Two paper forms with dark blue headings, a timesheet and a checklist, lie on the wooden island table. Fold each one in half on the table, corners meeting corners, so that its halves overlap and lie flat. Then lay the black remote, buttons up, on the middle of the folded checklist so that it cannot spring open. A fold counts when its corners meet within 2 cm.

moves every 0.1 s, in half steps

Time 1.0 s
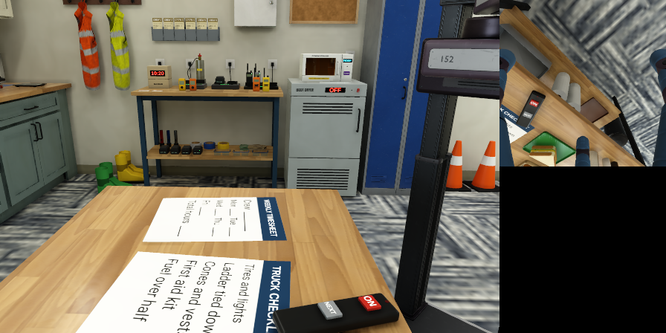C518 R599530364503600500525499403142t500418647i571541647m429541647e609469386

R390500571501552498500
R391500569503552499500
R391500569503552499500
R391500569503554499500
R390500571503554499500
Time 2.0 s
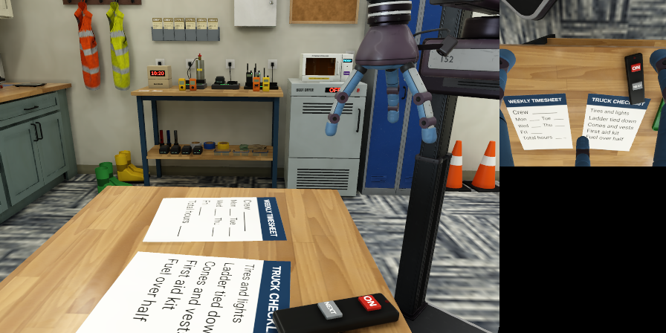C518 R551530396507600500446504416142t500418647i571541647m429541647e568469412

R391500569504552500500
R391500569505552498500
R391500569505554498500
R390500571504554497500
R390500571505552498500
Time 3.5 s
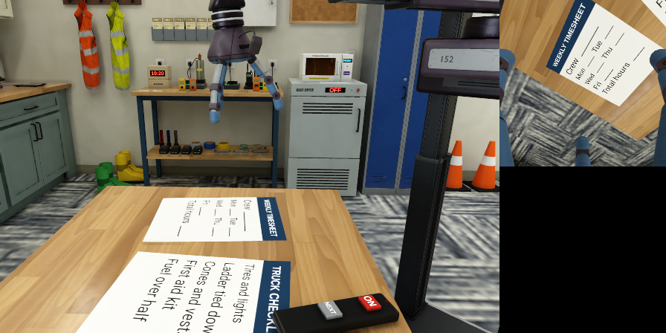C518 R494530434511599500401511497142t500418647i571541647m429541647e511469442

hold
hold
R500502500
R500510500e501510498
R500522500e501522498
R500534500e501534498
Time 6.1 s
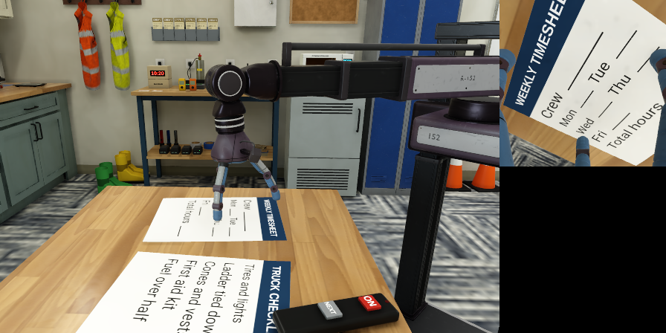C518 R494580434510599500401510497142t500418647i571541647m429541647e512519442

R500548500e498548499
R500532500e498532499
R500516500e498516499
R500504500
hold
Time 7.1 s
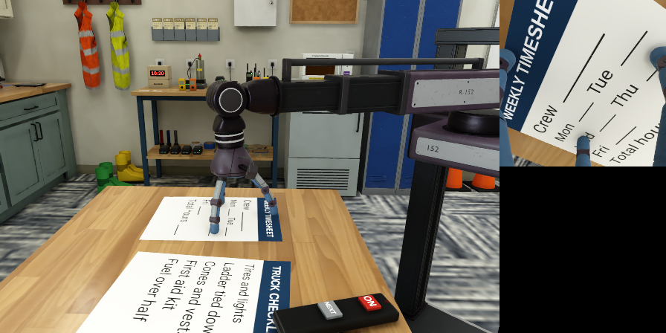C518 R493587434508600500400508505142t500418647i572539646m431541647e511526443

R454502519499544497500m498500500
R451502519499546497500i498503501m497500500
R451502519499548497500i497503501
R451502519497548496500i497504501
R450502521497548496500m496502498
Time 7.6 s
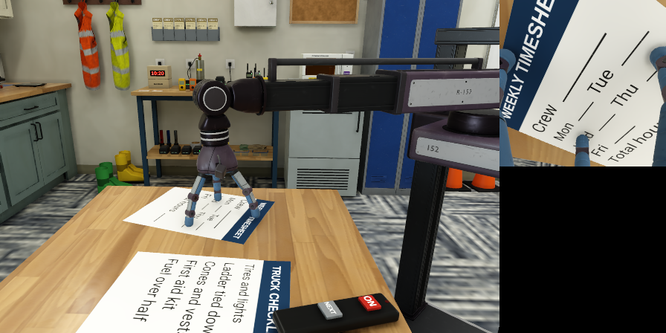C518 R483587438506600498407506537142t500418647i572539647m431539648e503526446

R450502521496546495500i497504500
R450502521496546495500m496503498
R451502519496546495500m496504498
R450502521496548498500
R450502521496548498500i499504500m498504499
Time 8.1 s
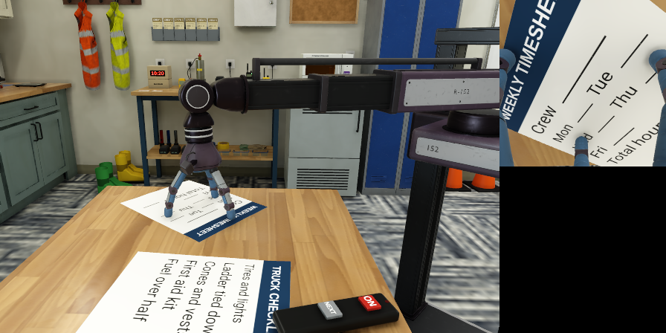C518 R474587442504600495425506566142t500418647i570541647m428539646e495526451

R451500519496546498500
R451500519496546495500m499504499
R451500519495546497500i502503499m500504499
R451502519495546497500i503502499m501503500
R454502519495546497500
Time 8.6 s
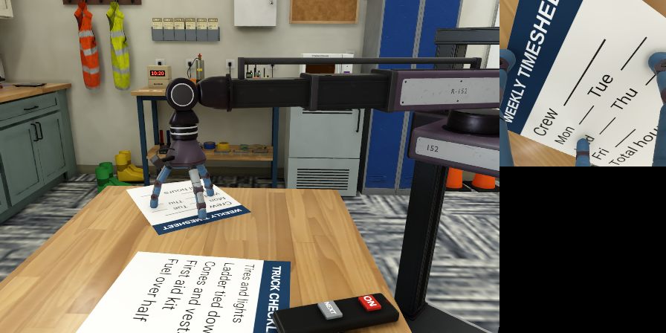C518 R464587446502600493453507588142t500418647i568542647m426543645e487526456

R452502518495546497500i504502499m502500501
R451502519495546497500i505502498m503499501
R449502519495546497500m503498502
R449502519493544496500i506502497m504497502
R452502518493544496500i506503497m504496502
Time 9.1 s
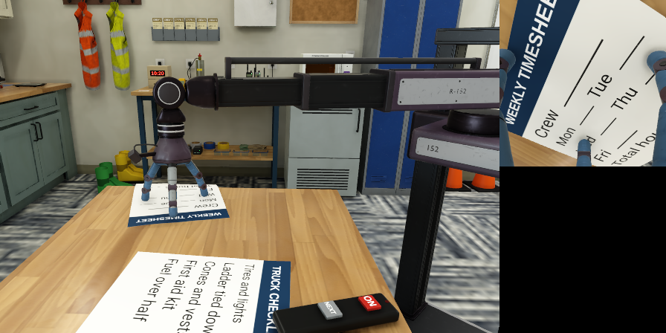C518 R455587450500600491485509598142t500418647i568540648m427545645e479526460

R458502516493538496500m505495503
R467502512493530496500i506504497m504495503
R477502506495518497500m504494503
Ri506503497
Rm504493502
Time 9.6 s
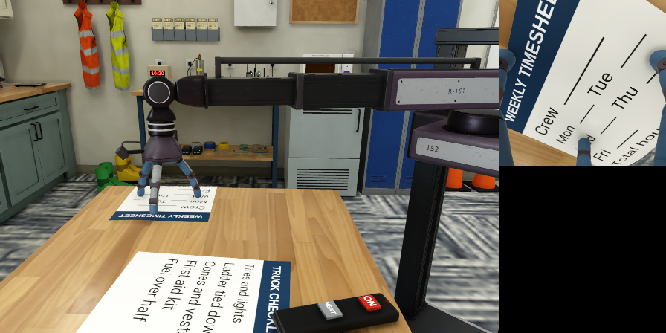C518 R449587452499600491504509599142t500418647i570541646m428544646e474526462

hold
Ri506503498m504493503
hold
R494496499m504494503
R494484499i505502498m503493502e499482511
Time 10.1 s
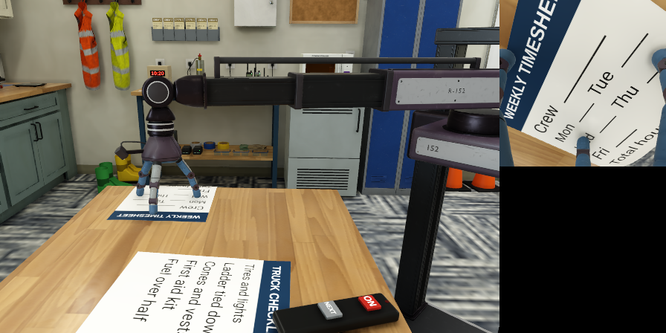C518 R449587452500600491505509599142t500418647i573543646m429541647e474526462

R496466500e501466512
R500446500i499499500m502497501e502452510
R502438501i496498502m498503499e503446506
R500444500i496498502m498505499e501446503
R498460499e502460501
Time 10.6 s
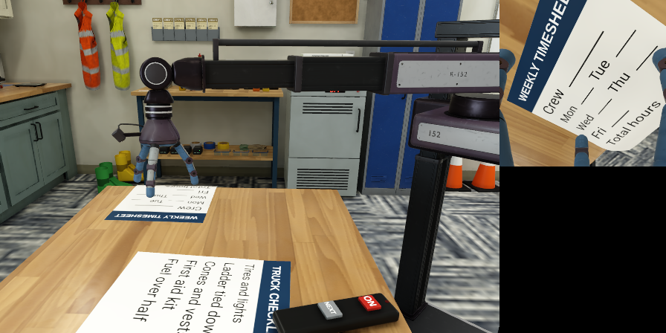C518 R449576452500599488505512599142t500418647i572542646m430539647e474516463

Rm499503499
hold
hold
hold
hold
R516500483t500505500i496497500m503498500
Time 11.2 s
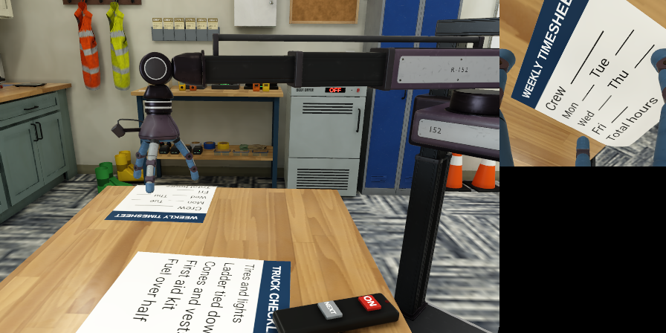C518 R449574452500599488505512599142t500418647i571541647m430541647e474513463

R532500465500498500500t500510500i491495500m508495500
R555500439502494501500t500512500i490494500m510494500
R570500419504492502500t500510500i490495500m509494500
R581500407504492502500t500507500i490495500m509495500
R583500403504492502500t500505500i491495500m509495500
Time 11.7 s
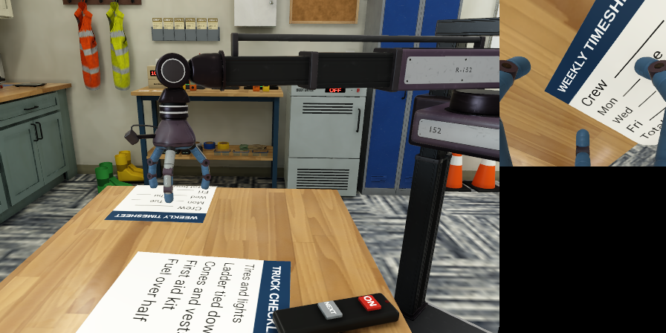C518 R462575436499600490501510600115t500434647i556533647m443533647e485513451

R584500404503492499500t500505500i497498500m503498500
R583500403503492499500t500506500i497498500m503498500
R583500403503492499500t500498500i496497500m503498500
R583500403503492499500t500507501i483490500m516490500
R584500404503492499500t500501500i499499500m502499500
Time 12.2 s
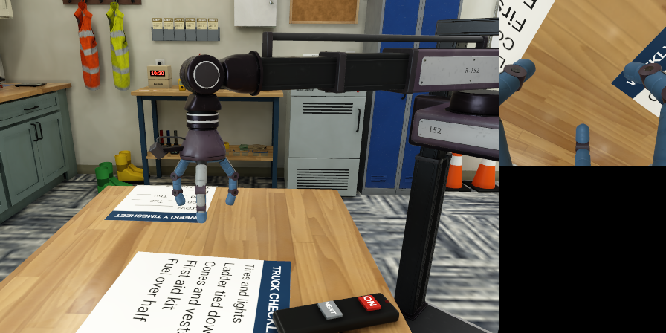C518 R480575415500600493494507600094t500440648i545526647m454526647e502513431

R584500404502492501500t500505500i496498500m504498500
R583500403504492502500t500500499i507504499m493504499
R582500405504492502500
R582500405503492499500
R584500404503492499500m498501500
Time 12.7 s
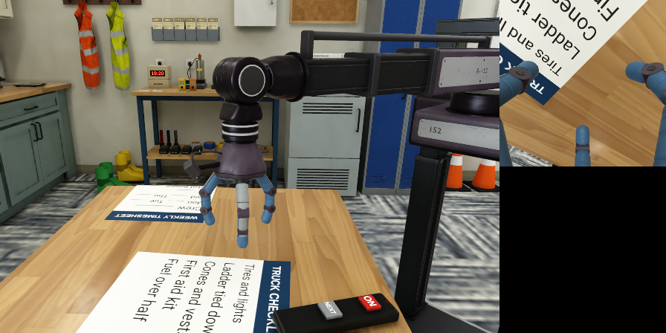C518 R498575393499600496488504599101t500441647i550529646m449529646e518513411

R583500403503494499500
R583500403503492499500
R583500403503492499500
R584500404503492499500
R584500404503492499500
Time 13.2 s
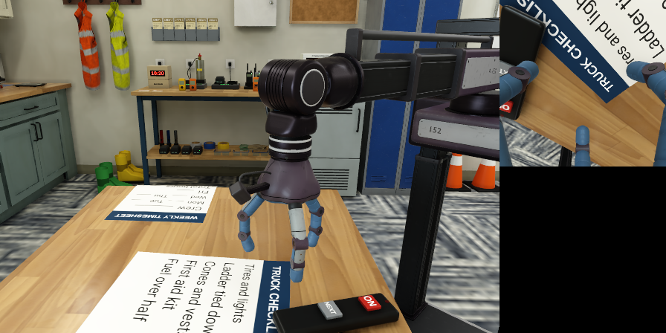C518 R516575372500600498482502598102t500441647i550529646m449529647e534513391

R581500407503492499500
R567500420503494499500
R552500439
R529500466500498500500
R515500485
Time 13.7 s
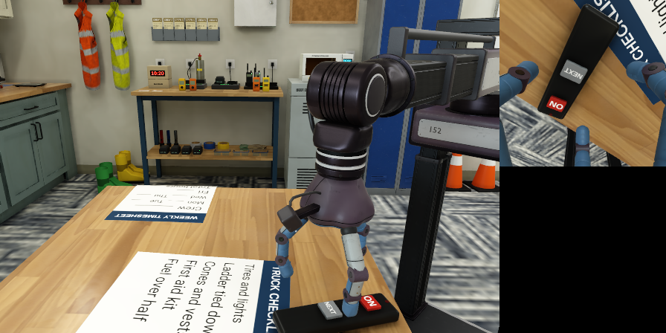C518 R528575357500600500479500598102t500441647i550529646m449529647e545513376

hold
R500500500
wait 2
R499510502e498510499
R500526500e498526499
R500546500e498542499
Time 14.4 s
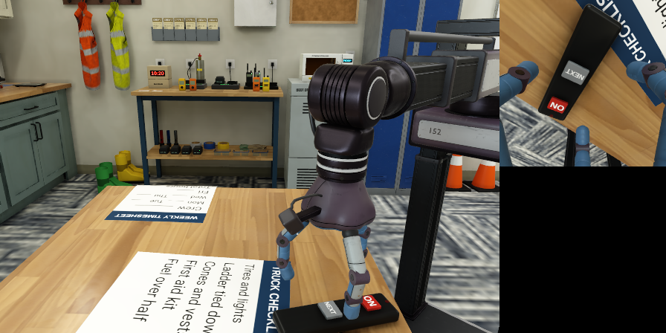C518 R529576357500600500479500598102t500441647i550529646m449529647e546515376

R500556500e498552499
R500556500e498554499
R500546500e498546499
R500528500e498528499
hold
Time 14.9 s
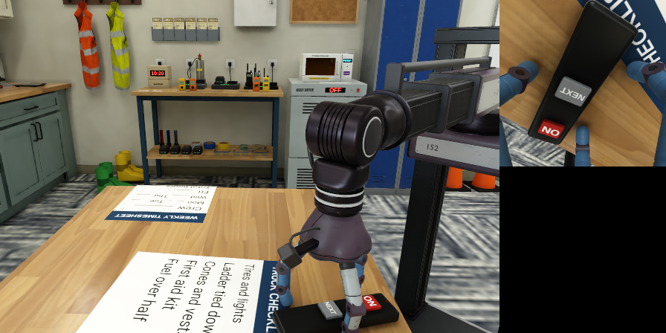C518 R529587357500600500479500598102t500441647i550529646m449529647e546525376

hold
hold
Rt500506500i495497500m505498500
hold
Ri495497500
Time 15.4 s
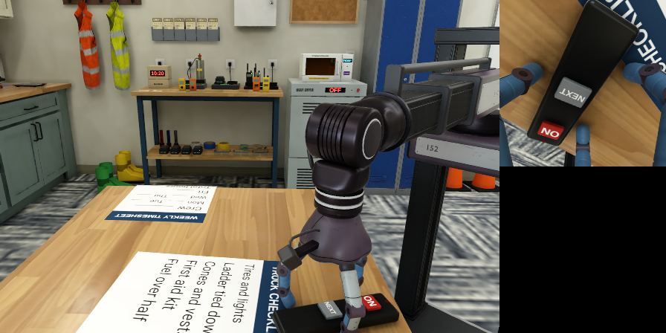C518 R529587357500600500479500598093t500446647i547527646m452528646e546526376

Ri495497500m504497500
Ri495497500m504497500
Rt500501500i495497500m505497500
Rt500503500i496498500m505497500
Rt500505500i496497500
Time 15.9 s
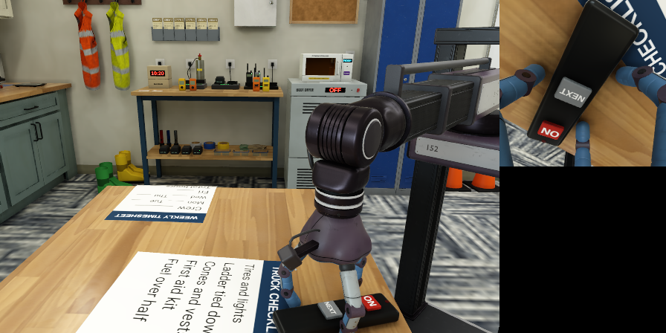C518 R529587357500600500479500598083t500449647i540523646m457525646e546526376

Rt500505500i496498500m505497500
Rt500505500i496498500
Rt500505500i496498500m504497500
Rt500505500i496498500m504498500
Rt500505500i496498500m504498500
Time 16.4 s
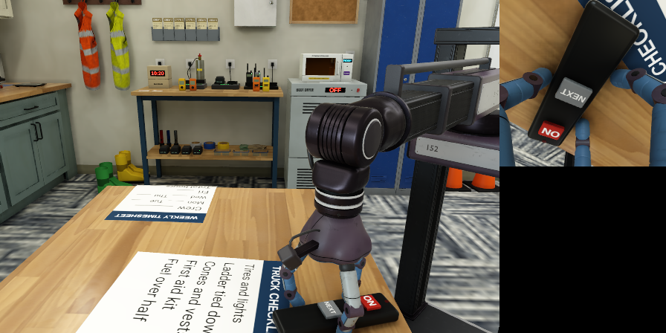C518 R529587357500600500479500598070t500456647i535520646m461522646e546526376

Rt500505500i496498500m504498500
Rt500505500i496498500m504498500
Rt500500499i496498500m504498500
Rt500499500i501500500
Rm504497500
Rm504497500
hold
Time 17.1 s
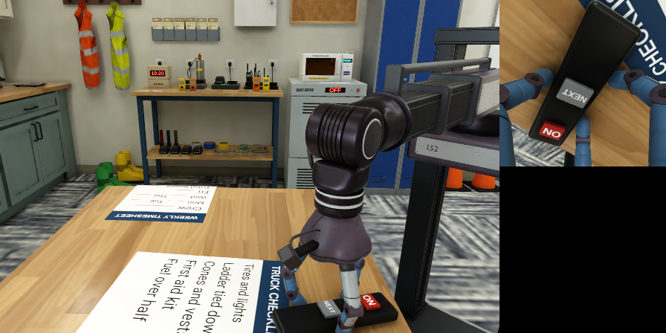C518 R529587357500600500479500598066t500457647i533519646m465521646e546526376

Rm504497500
hold
Rm504497500
R498500499
Rm504497500
Rm504497500
hold
Rt500506499i493496499m507495499
Rt500514497i485491495m516491495
Rt500520495i478487492m523486491
Ri482488493m519487492
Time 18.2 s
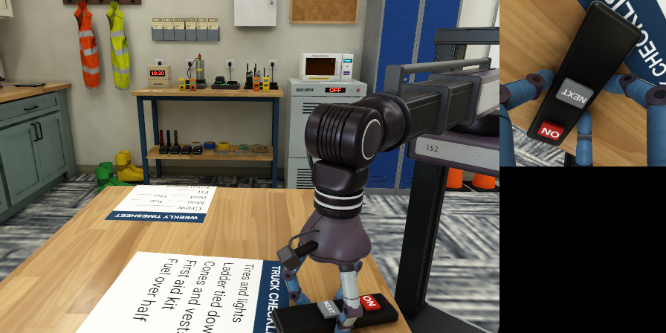C518 R528587357500600500479500598052t500459647i525517644m476518645e546526376

Rt500523494i486487494m513486494
Ri491486496m507487497
Rt500521494i488488494m512488494
hold
hold
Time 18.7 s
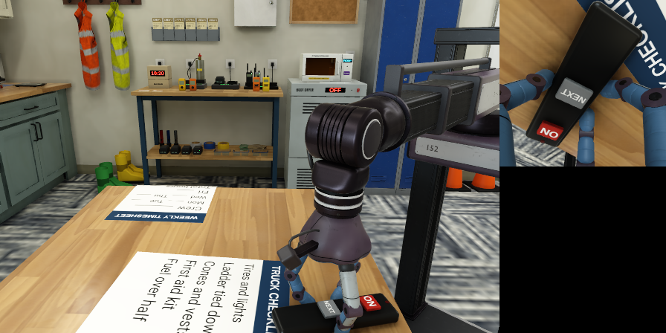C518 R529587357500600500479500598046t500459647i519517644m481517644e546526376

hold
hold
R500496500i491487495m509487495
R500482500e500482500
R500464500e500466500
R500450500e500452500
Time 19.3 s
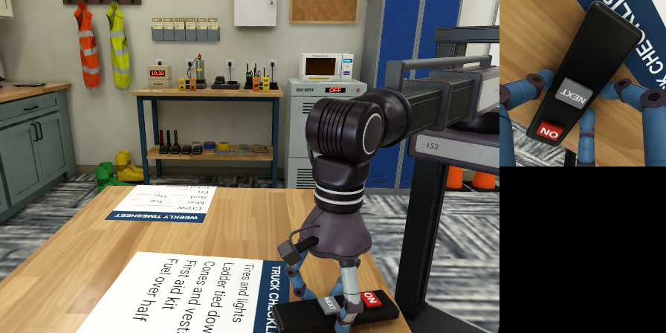C518 R529585357500600500479500598045t500459647i519517644m482517644e546523376

R500448500e500450500
R500458500e500460500
hold
Rm508486494
hold
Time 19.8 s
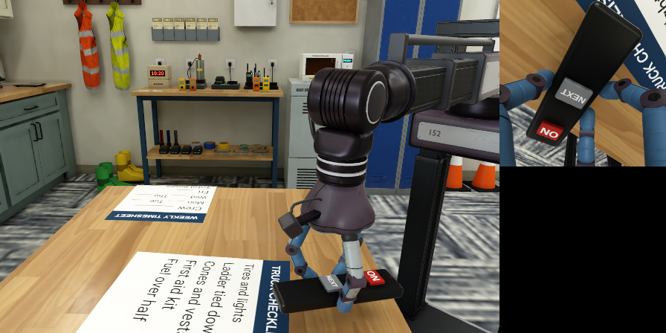C518 R529577357500600500479500598045t500459647i518517644m482517644e546515376

hold
hold
R483500516i492486494m508486494
R463500532500504500500
R434500556500506500500
R416500569500508500500
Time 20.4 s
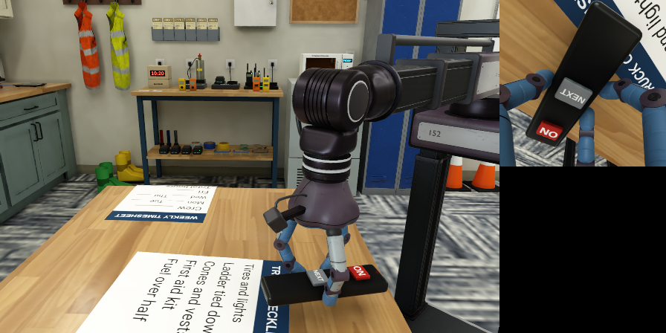C518 R523577362500600500480500598045t500458647i518516643m482517644e541515380

R402500579500508500500
R398500582500510500500
R398500582500510500500
R400500583500510500500
R400500583500510500500i493486495m508485495
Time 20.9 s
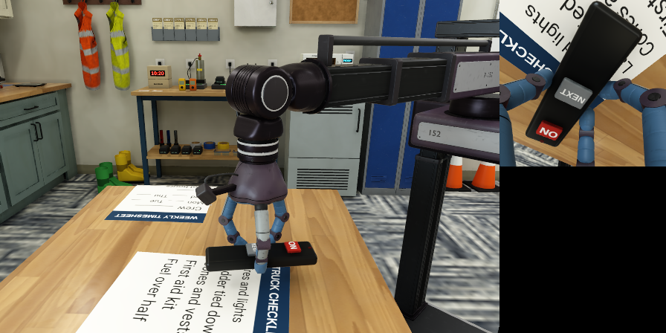C518 R501577380500600499488501599045t500458647i518516643m482517643e522515395

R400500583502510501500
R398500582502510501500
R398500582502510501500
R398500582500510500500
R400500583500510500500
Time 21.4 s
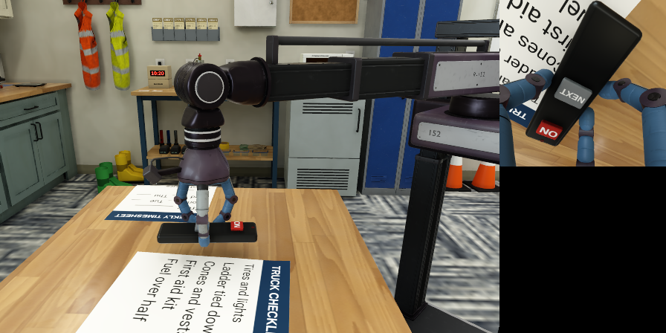C518 R479577399500600500495500600045t500458647i519516644m482516644e501515411

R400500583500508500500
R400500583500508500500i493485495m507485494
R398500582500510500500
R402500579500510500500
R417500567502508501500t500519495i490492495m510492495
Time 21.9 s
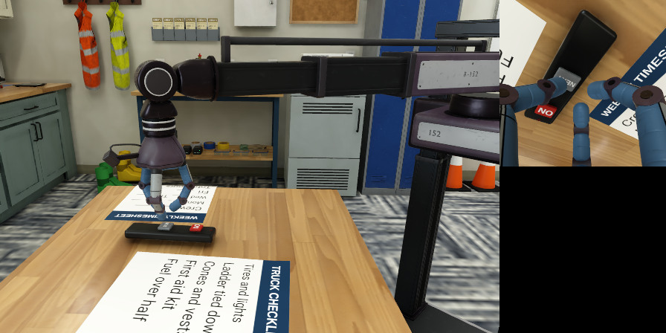C518 R457577417501600499503501600018t500476642i513504640m487504639e480515426

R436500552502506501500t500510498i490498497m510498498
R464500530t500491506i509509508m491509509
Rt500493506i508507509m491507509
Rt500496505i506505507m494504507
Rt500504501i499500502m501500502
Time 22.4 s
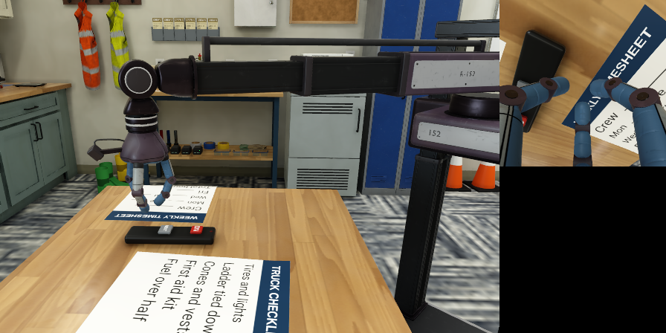C518 R449577425500600500505500600025t500476646i516509646m484509646e472515432

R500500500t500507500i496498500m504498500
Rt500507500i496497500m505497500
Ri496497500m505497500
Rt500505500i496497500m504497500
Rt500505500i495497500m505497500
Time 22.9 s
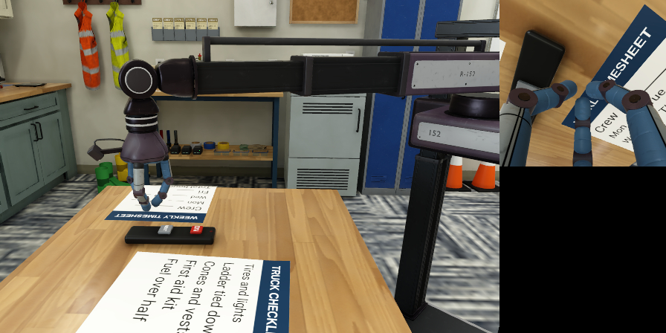C518 R449577425500600500505500600010t500485647i511506647m490506647e472515432

Rt500505500i495498500m505497500
Rt500505500i495497500m505497500
R501500498t500497500i505503500m495503500
R505500496t500490500i510506499m489507499
R512500490t500485500i515509499m485509499
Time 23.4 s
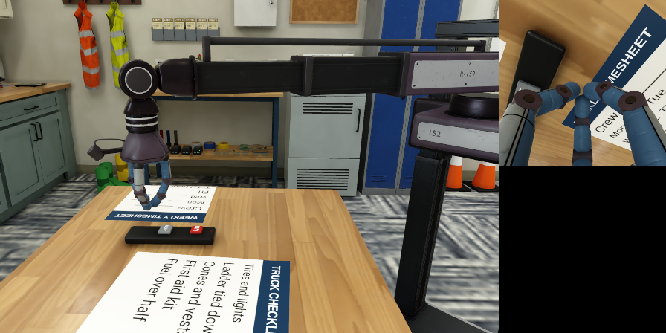C518 R449577424500600500505500600009t500486647i511506647m490506647e472515432

R517500484500498500500t500483500i517510500m483510500
R522500480t500482500i517510500m483510500
R525500479t500482500i517510500m483510500
R525500479500498500500t500482500i517510500m483510500
R526500477t500482500i517510500m483510500
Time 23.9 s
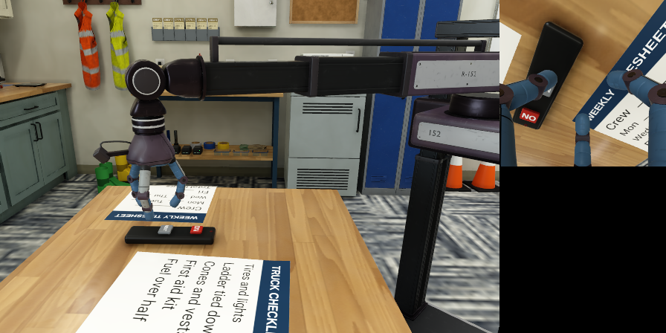C518 R453577420500600500504500600066t500458647i535520647m465520647e477515429

R526500477500498500500t500485500i514508500m485509500
R526500477500498500500
R525500479
R525500479500498500500
R525500479i501501500
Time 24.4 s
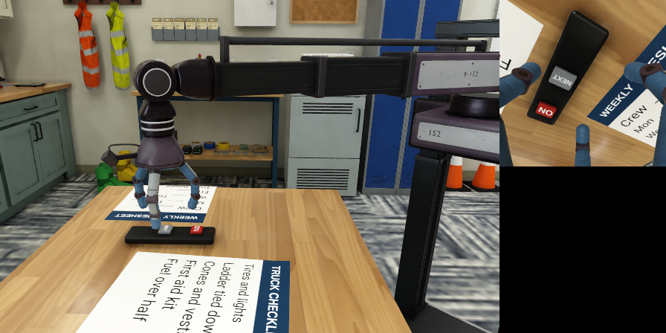C518 R459577415500600500503500600097t500444647i549528647m451529647e482515424

R521500482500498500500
R515500488
R508500493
hold
hold
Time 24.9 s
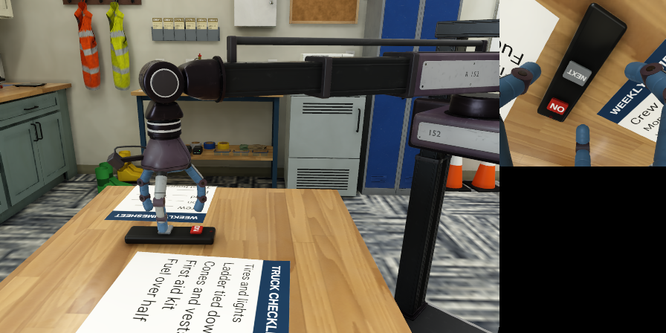C518 R462577413500600500502500600098t500444647i549528647m451529647e485515422

hold
R500502500
R500514500e499514502
R500530500e499530502
R500546500e499544502
R500552500e499552502
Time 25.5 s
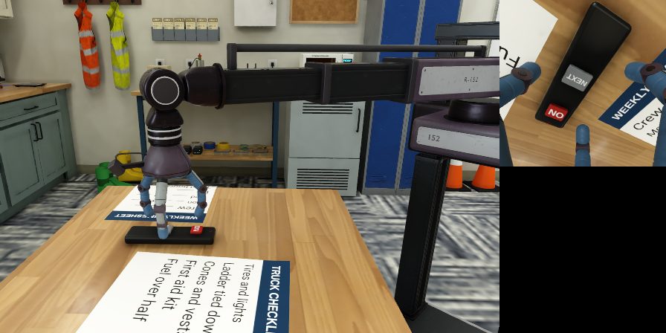C518 R462581413500600500502500600098t500444647i549528647m451529647e485520422

R500544500e499544502
R500528500e499528502
hold
hold
hold
Rt500501500i499499500m501499500
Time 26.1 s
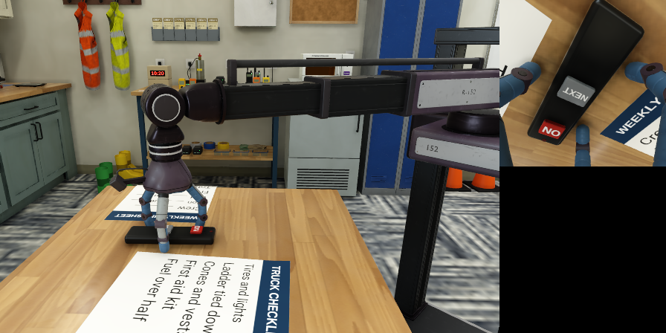C518 R462587413500600501502499600098t500444647i549528647m451529647e485526422

Rt500505500i496497500m504497500
hold
Ri495498500m505498500
Ri495498500m505498500
Rt500502500i495498500m505498500
Rt500504500i496497500m504497500
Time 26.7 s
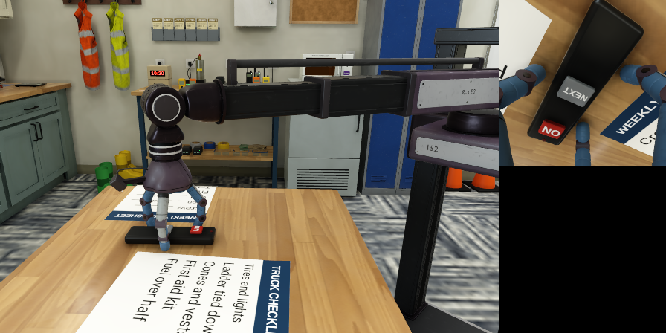C518 R462587413500600500502500600086t500449647i544526646m456526646e485526422

Rt500504500i496497500m504497500
Rt500504500i496497500m504497500
Rt500505500i496498500m504498500
Rt500505500i496498500m504498500
Rt500505500i496498500m504498500
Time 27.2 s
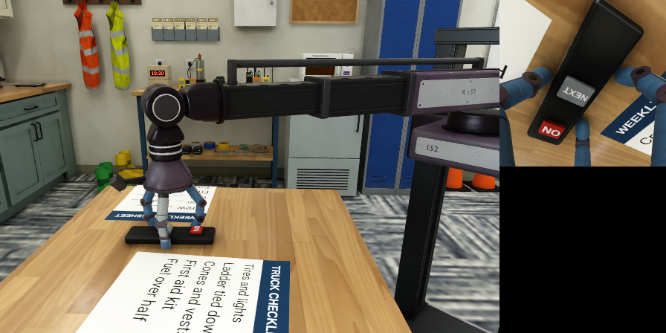C518 R462587413500600500502500600075t500455647i539523646m460523646e485526422

Rt500505499i496498500m504498500
Rt500505499i496498500m504498500
Rt500505500i496498500m504498500
Rt500499500i496498500m504498500
Rt500499500i500500501
Ri501500500m504497500
Rm504497500
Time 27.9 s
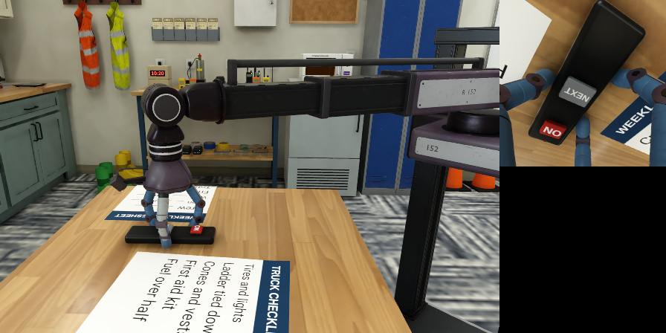C518 R462587413500600501502499600068t500458647i536521647m464521647e485526422

Rm504497500
Rm504497500
Rm504497500
Rm504497500
Rt500503500i496498500
Rt500510498i487493497m512493497
Rt500517496i479488494m520488493
